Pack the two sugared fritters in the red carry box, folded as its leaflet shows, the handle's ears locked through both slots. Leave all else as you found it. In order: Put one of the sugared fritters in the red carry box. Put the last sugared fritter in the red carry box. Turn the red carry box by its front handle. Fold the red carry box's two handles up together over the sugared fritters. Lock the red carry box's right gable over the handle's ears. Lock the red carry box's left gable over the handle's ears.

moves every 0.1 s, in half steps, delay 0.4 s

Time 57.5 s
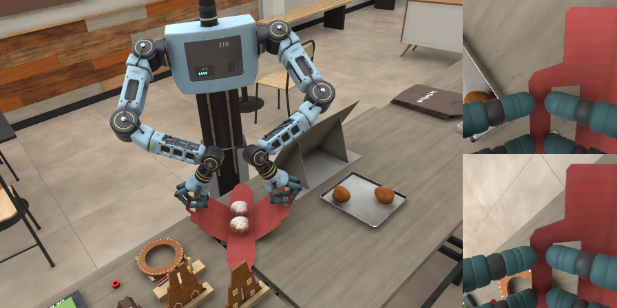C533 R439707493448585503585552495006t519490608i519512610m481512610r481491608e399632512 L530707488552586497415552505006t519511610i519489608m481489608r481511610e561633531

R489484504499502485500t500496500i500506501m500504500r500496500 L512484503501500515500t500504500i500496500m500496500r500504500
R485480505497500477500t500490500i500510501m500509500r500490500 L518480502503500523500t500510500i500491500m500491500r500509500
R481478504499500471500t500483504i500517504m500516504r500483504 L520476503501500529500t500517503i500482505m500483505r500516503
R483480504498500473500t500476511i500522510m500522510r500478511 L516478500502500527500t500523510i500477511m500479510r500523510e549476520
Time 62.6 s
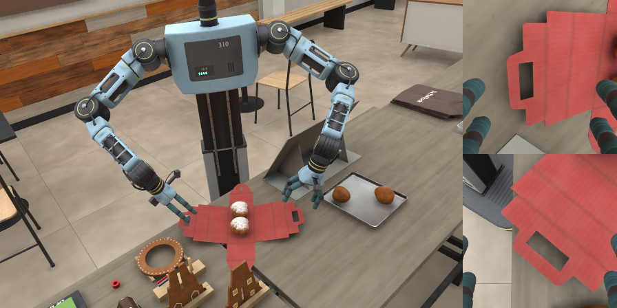C533 R431710493541588524557495418112t519434631i519566631m481566631r481434631e365627533 L538705485459591502409459505088t519553632i519449633m481449632r481552632e585627552

R491512504510540476500 L507506497501500531500
R491514504510540474500 L509508498501498531500
R491514502510540474500 L506514499501500531500
R493516503510540474500 L504524499501500529500
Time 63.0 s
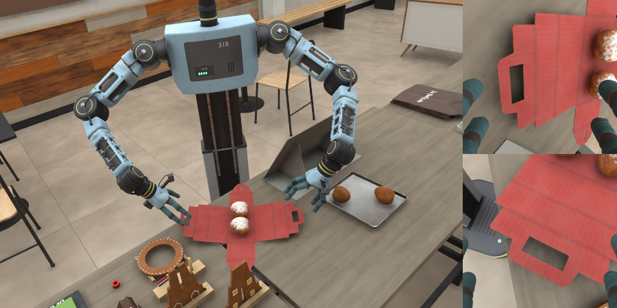C533 R430712492559579517535494406112t519434631i519566631m481566631r481434631e363628538 L539706484442582502419442504095t519556631i519445631m481445632r481555632e584630552

R495528503509536478500 L500538500501500521500
R499542504509532479500 L496548501501498513500
R503556503505522487500 L495550503
R506560501 L495544503
